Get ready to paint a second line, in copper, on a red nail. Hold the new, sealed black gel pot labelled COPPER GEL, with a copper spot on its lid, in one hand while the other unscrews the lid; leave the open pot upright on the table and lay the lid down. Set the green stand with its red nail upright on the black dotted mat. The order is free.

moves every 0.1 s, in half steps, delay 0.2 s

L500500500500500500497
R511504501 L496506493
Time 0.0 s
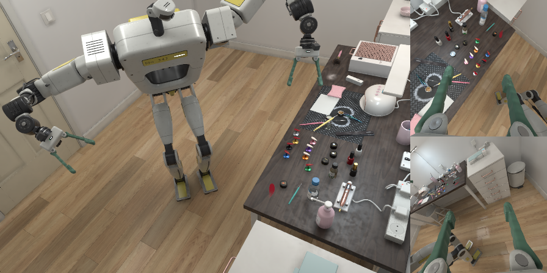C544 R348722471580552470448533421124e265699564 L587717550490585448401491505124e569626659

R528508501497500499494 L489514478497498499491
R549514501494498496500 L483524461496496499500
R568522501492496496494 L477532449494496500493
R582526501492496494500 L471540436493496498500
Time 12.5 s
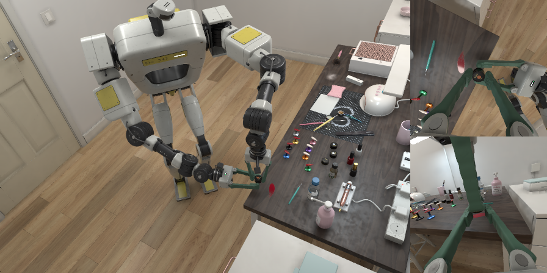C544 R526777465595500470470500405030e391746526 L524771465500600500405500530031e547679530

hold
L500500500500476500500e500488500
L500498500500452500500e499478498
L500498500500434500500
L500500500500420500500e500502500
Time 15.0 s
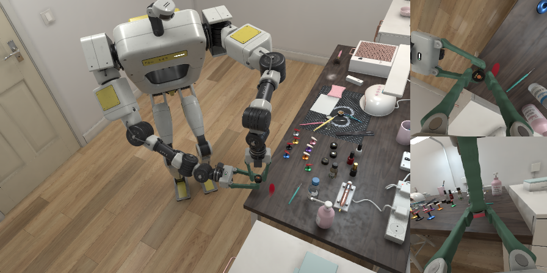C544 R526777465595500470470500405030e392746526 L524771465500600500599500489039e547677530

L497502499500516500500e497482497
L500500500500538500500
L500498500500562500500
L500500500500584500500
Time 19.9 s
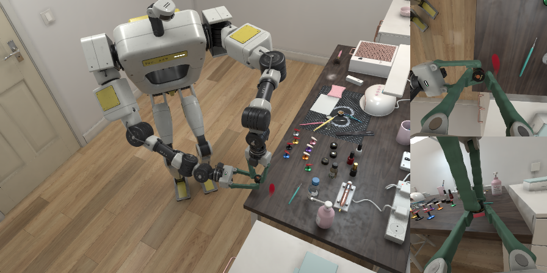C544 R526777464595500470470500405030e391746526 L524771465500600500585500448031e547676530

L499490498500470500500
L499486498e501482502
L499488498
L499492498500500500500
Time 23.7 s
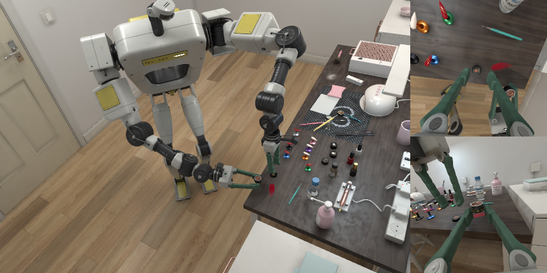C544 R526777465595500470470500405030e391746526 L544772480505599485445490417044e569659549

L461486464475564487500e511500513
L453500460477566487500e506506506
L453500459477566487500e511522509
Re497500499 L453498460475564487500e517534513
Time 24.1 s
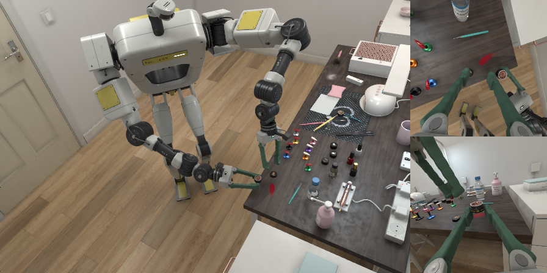C544 R526777465595500470470500405030e391746526 L539765476503594465411487457044e574657556

L455500464475562487500
L460500467478554490500
L468502473483544493500
L479508482488530495500
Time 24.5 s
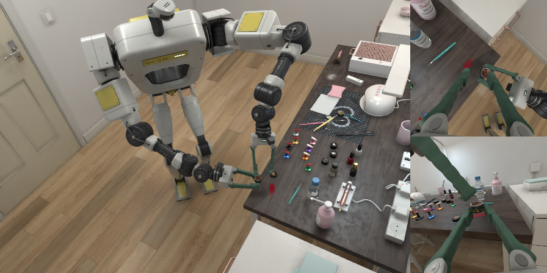C544 R526777465595500470470500405030e391746526 L528765467492586450400494506044e576662557

L489516491493516498500
L495524497
L497524499500502500460
L500516500500500500460
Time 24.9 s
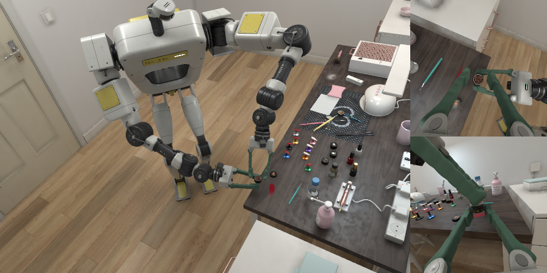C544 R526777465595500470470500405030e391746526 L523767463483582445404500529044e576665557

L501506502500500500460
L501500502500500500460
L502498499
hold
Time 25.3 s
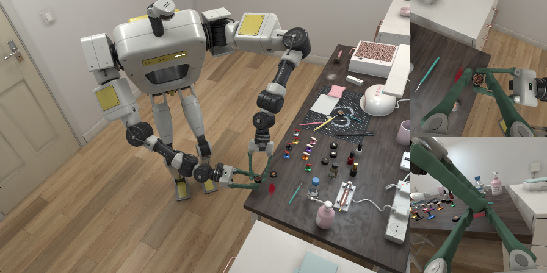C544 R526777465595500470470500405030e391746526 L523770463483582446405500530030e576667557

hold
hold
R500500500500500500526
hold
hold
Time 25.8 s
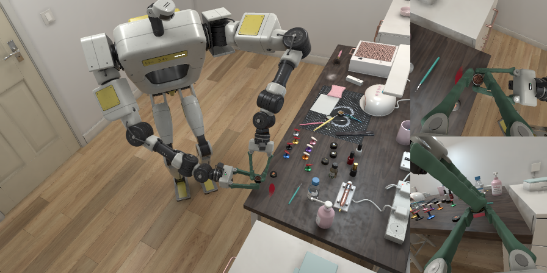C544 R526777465595500470470500405030e391746526 L523770463483582446405500530028e576667557

hold
hold
hold
R490500503
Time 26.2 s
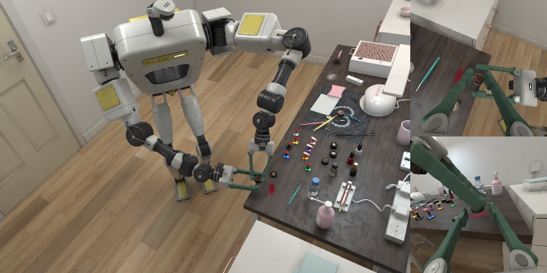C544 R526777465595500470470500405056e391746526 L523770463483582446405500530028e576667557

R473500509
R454500513
R437496520
R422492525501500502500 L506500500500496500500
R414482528502500506500 L521500500500490500500
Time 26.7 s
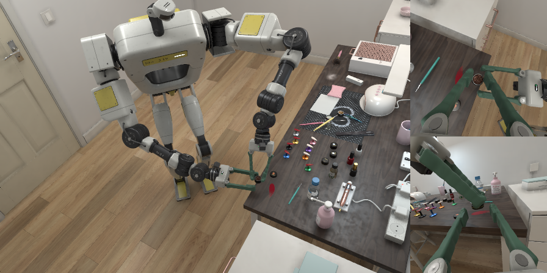C544 R520777466595500470470500405056e384749526 L523770463483582446405500530028e576667557

R416476527502500508500 L537500498500484500500
R426474524502498506500 L551500500500478500500e508496512
R442478517502498506500 L561500499500472500500e508496512
R459484511 L569500499500468500500e508498512
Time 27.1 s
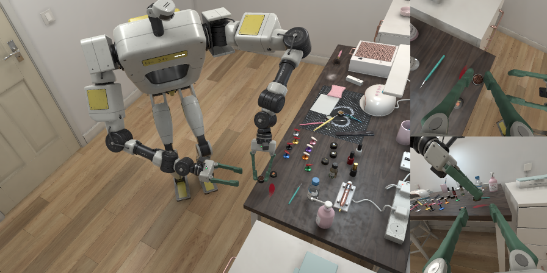C544 R503773472595505469469500405056e360755528 L528770463486582445403500524028e577667558

R475492508501500502500 L571502500500468500500e508500512
R490496503 L571500500499468498500e508500510
L561508499499472498500e503504503
L540520502500480500500
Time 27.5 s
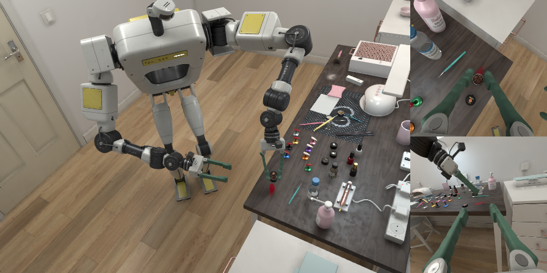C544 R493770475595509469469500405056e349754528 L542770463499582443400499501027e579667561

L523532501500490500508
L510540499499496498500
R500500500 L502542499
L500534500
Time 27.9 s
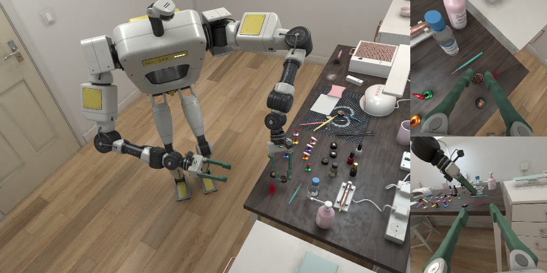C544 R492770475595509469469500405056e348755528 L552774463508582443401499486027e579669561

L498526501e500522500
L498518501e501522502
L500510500500500500518e501520504
hold
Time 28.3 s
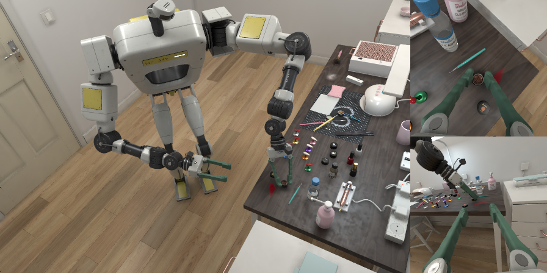C544 R492770475595508470469500405056e348755528 L552782463509582443401500486028e579674560

hold
hold
hold
hold
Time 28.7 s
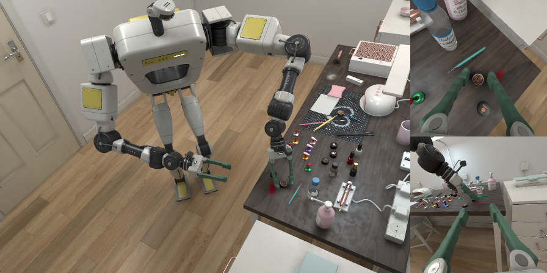C544 R492770475595508470469500405056e348754528 L552783462509582443401500486046e579677560

L501482502
L501462502
L503444501500496500500
L506440504501490502500
L518452511501478502500
L532474521503464501500e493478492
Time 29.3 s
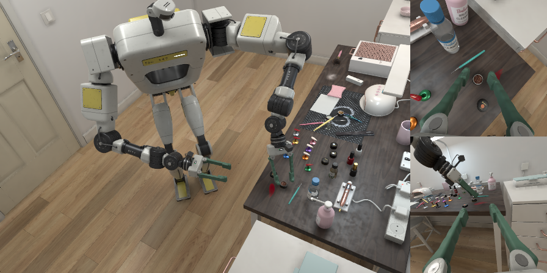C544 R492770475595508470469500405056e348754528 L552776463509582443401500484046e580673562

L538490526503454501500
L540496527503448501500
L541500529503446501500
L543500530502446499500
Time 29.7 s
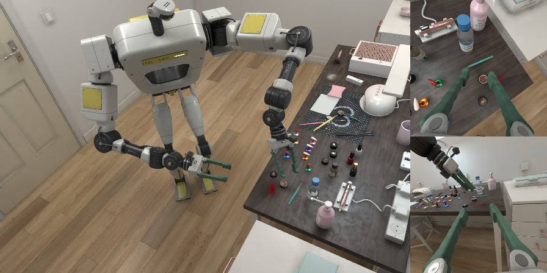C544 R492770475595508470469500405056e348754528 L558769467521582447408499461046e580669562

L542500531504446499500
L542500531504446501500e473496462
L540502531503446501500e471496463
L542500531503446501500e466490461
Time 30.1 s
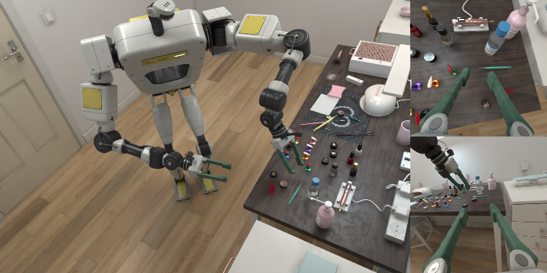C544 R492770475595508469469500405056e348754528 L568768474539583460431498428046e576669556

L540502533504448501500e467480462
L537498530504450499500e465474463
L534500527502454499500e465484465
L528502522503462501492e472488473
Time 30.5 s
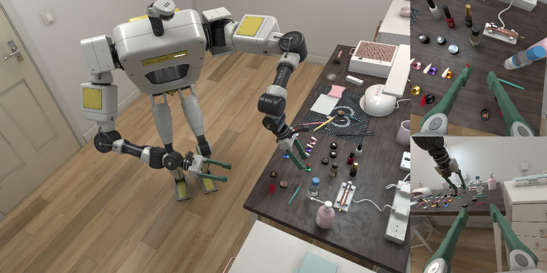C544 R492770475595508469469500405056e348754528 L577768481549585480464499407046e570667549

L518510515503476501500e482496483
L508518504500490500500e487504487
L501516502e493510492
hold
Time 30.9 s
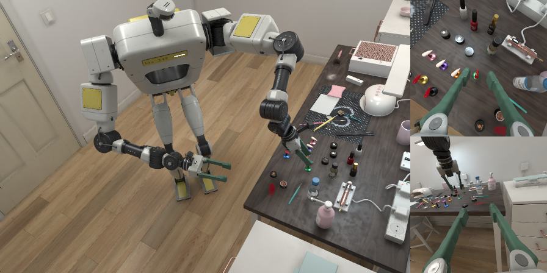C544 R492769475595508469469500405056e348754528 L583769485552585495491500400039e565664544

hold
hold
hold
L506512500500498500490
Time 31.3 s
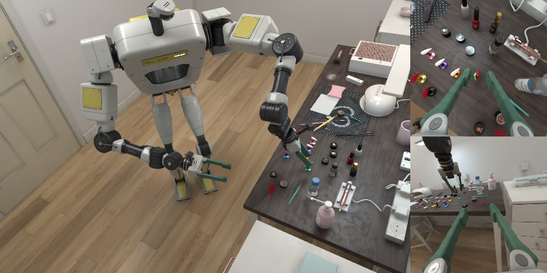C544 R492770475595508470469500405056e348754528 L583771485553585496492500400038e564665543

L510524499500498500488
L508530498
L506530498500500500490
L503532501
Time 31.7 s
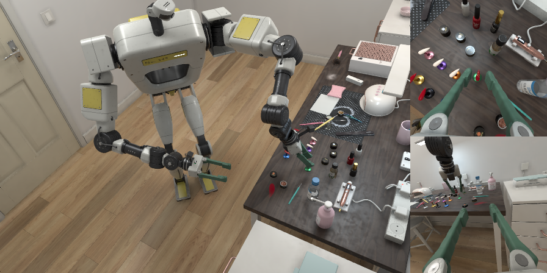C544 R492770475595509470469500405056e348754528 L584774485553585496493500400030e564667543

L500532500
L499528498
L499522498
L500512500
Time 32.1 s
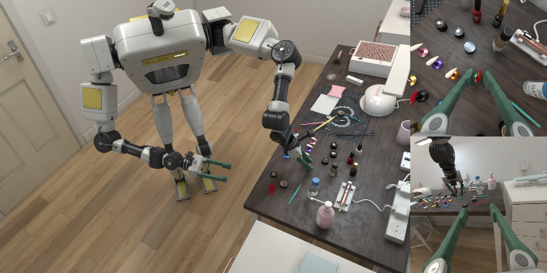C544 R492770475595509470469500405056e348754528 L584781485553585497493500400025e563671542

L500504500
L500500500
L500500500500500500475
hold
hold
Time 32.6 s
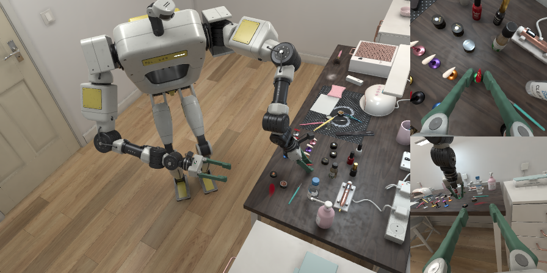C544 R492770475595508470469500405056e348754528 L584784485553585496493500400025e562673541

hold
hold
hold
hold
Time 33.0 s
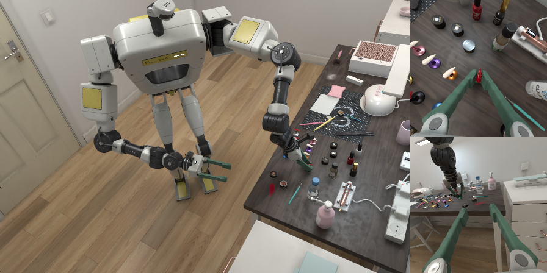C544 R492770475595508470469500405056e348754528 L584784485553585496493500400007e562674541

hold
L500484500
L500466500
L501448502
L504442507e514456517
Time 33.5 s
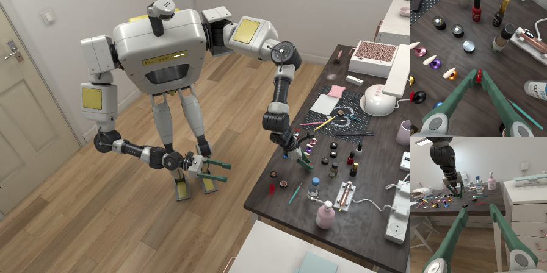C544 R493770475595508470469500405056e348754528 L584781485553585496493500400006e563673541

L516450518500502500500
L531464532500506500500
L550480549500510500500
L562494562500512500500
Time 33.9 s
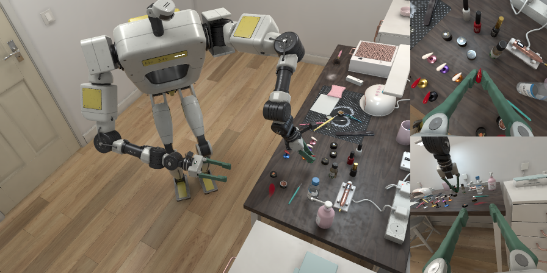C544 R492770475595508470469500405056e348755528 L587770488553585495491500400006e566665545

L568500566500512500500
L568500568500512500500e558494588
L567500569501512502500e556502600
L566500567501512502500e551522612
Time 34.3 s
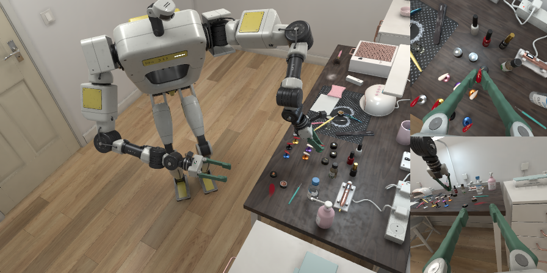C544 R492770475595508470469500405056e348755528 L600769501552585490483500402006e579662562

L568500568500512500500e547534617
L568500568499514498500e536530619
L566498567499514498500e530528618
L566498567500512500500e521530615
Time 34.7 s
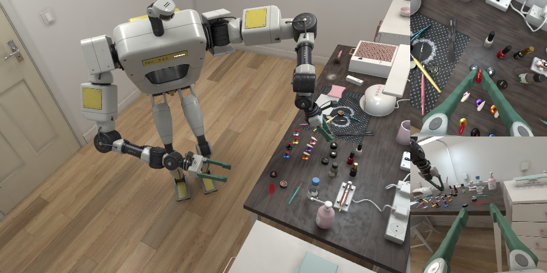C544 R492770475595509470469500405056e348755528 L615769516551585486473500404006e590666585

L568500568500512500500e513524611
L568500568500514500500
L566500567499514498500
L563500564497512499500
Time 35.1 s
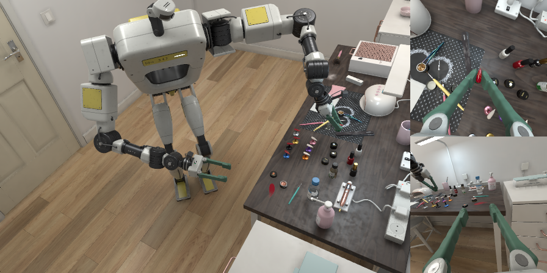C544 R492770475595509470469500405056e348754528 L630768531549585481464500407006e595672610

L550506551498510501500
L537514536500506500500
L519522519
L504524507
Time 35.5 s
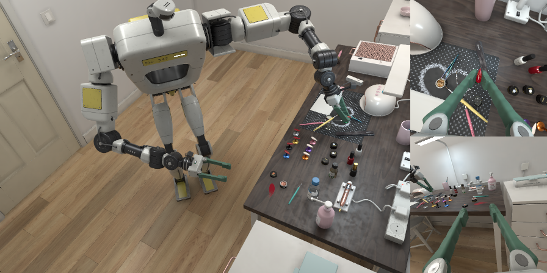C544 R492769475595508470469500405056e348755528 L642769544547585477456500410006e593676629

L500516500
L500506500500502500500
hold
hold
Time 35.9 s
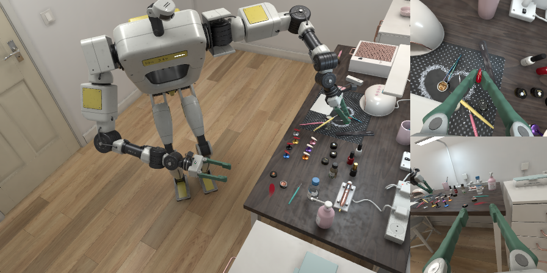C544 R493770475595509470469500405056e348755528 L644773545548585477456500410006e593676630

L499512498
L499524498500500500508
L500532500
L501534502
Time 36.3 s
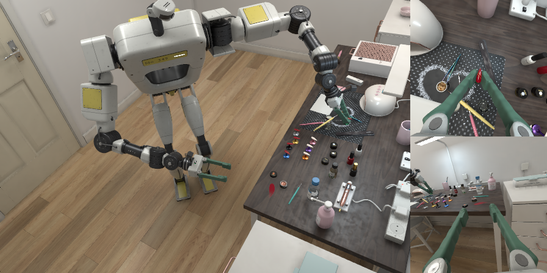C544 R492770475595508470469500405056e348755528 L644775545547585476455500411006e593676630

L500526500
L500518500
L498512501
L498510501500500500511
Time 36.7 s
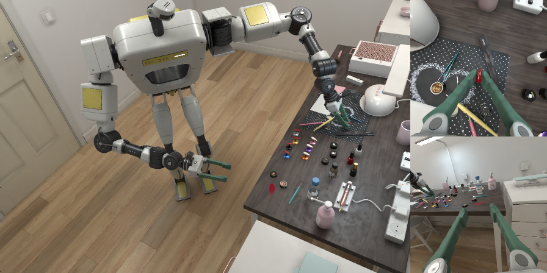C544 R492770475595509470469500405056e348755528 L644782545547585476455500411007e594677627

L500506500
hold
hold
hold
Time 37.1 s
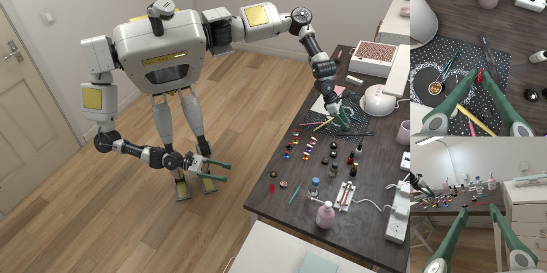C544 R492770475595508470469500405056e348755528 L644783545547585477455500411017e594677626

hold
L500498500500500500512
L500492500500500500520
L500478500
L498464501500500500508
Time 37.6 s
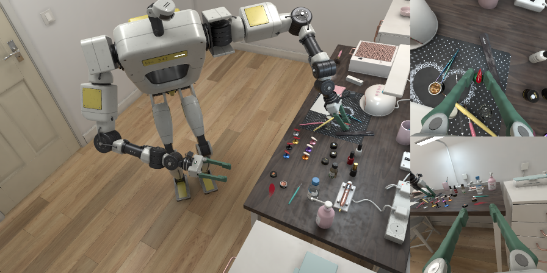C544 R492770475595508470469500405056e348755528 L644783545547585476455500411032e594677626

L496450501
L491436505500500500508
L478428511
L466428517500500500505
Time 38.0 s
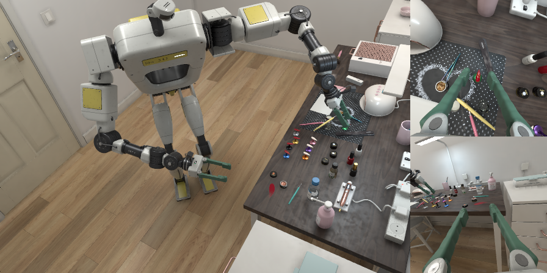C544 R492770475595508470469500405056e348755528 L643774545547585476455500411048e593676630

L463434521
L466444517500498500503
L473458513
L482472508503500501500
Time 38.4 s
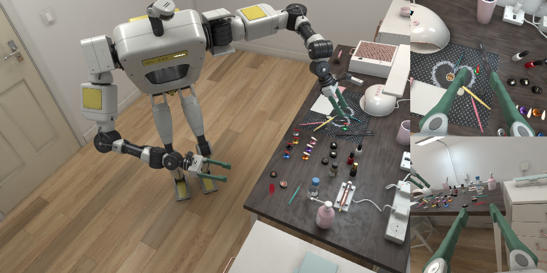C544 R492770475595508470469500405056e348755528 L636759549548584475455499411059e591677638

L491488505
hold
L500500500
hold
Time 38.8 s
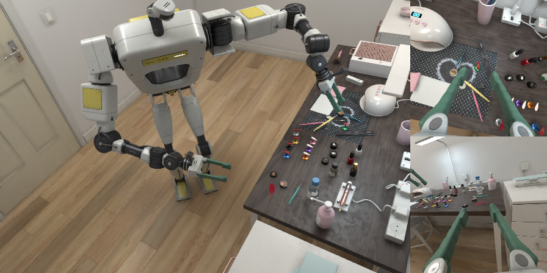C544 R492770475595508470469500405056e348755528 L633753551547585476455500411060e590677641

hold
hold
hold
hold
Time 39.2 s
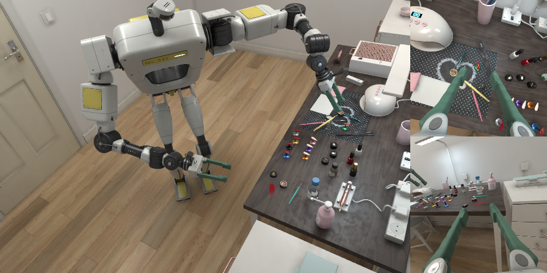C544 R492770475595508470469500405056e348755528 L633753551547585476455500411060e591676641

hold
hold
hold
hold
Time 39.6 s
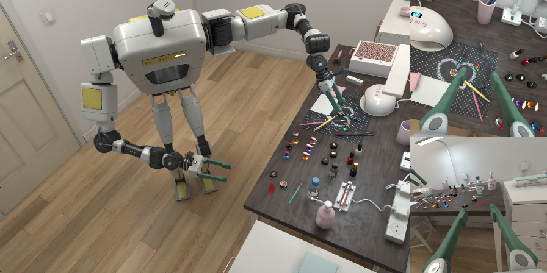C544 R492770475595508470469500405056e348755528 L633753551547585476455500411060e591676641

done
